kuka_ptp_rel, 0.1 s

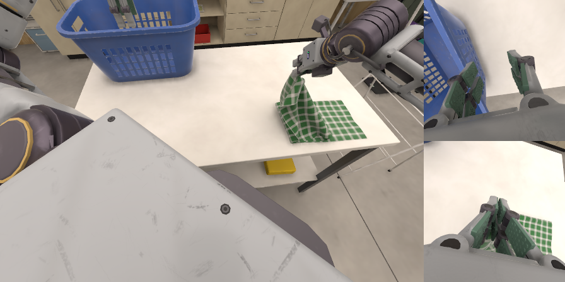R joints 85 21 -78 98 -118 66 38, 629 121 266, 50 43 -75, 65 -76 0, 2. L joints -64 83 94 102 88 -116 -41, 401 626 360, 7 8 -99, -70 -71 -11, 56. Torso joints 342. Camera 80 46 593, 42 32 -85, 61 -79 0

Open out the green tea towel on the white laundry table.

R: PTP_REL {A1 -0.45, A2 -1.97, A3 -0.85, A4 0.48, A5 -1.96, A6 0.53, A7 2.65}
R: GRIP(0.0)
